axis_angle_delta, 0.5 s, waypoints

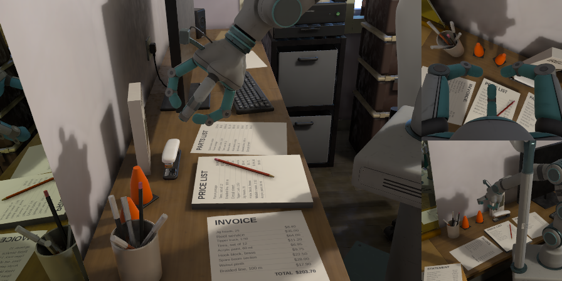R 449 406 235, 41 50 -76, 58 -79 -20, 42, tips 0 -31 161, 27 15 161, -26 15 161. Camera -105 968 590, 58 -67 -47, -78 -63 -5

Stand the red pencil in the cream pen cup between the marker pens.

position: 3.2 -11.8 -6.4; rotation: -0.56 0.68 -0.48 34.5; gripper: 4.2; thumb: 0.0 0.0 0.0; index: 0.0 0.0 0.0; middle: 0.0 0.0 0.0
